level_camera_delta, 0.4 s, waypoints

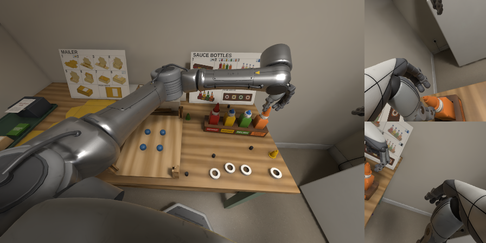R 571 284 233, 0 100 0, 33 0 94, 104, tips 9 -10 133, 25 112 135, 6 113 135, -11 113 131. L 391 364 399, 0 100 1, -96 0 -28, 40, tips 14 -22 134, 26 -79 136, 7 -79 135, -11 -44 70. Base. Camera 531, 0 75 66, 100 0 0

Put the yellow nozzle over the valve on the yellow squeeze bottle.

R500500500m500500500 L523557376499534501499t500499500i500500500m500500500r500501501 B500500500
